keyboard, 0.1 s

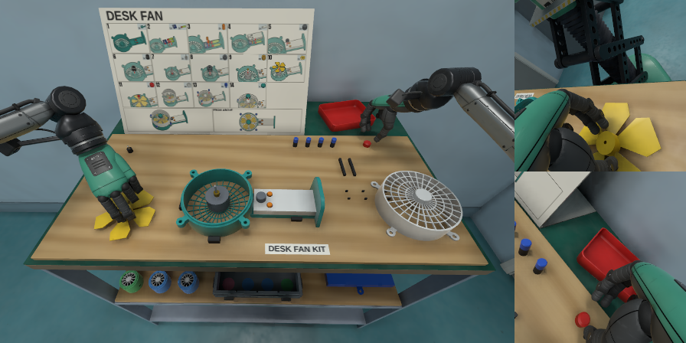R 319 409 504, 0 100 -1, -32 0 95, 32, tips 15 24 125, 24 70 125, 6 71 125, -10 40 66, -21 39 59. L -295 429 274, 0 100 0, -63 0 78, 36, tips 15 -21 124, 23 -72 126, 7 -72 126, -10 -40 66, -21 -39 60. Base. Head 0 40. Camera 469, 0 75 66, 100 0 0

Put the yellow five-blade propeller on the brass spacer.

L> f1 x9 thumb 0 -1 0 index 0 3 0 middle 0 3 0
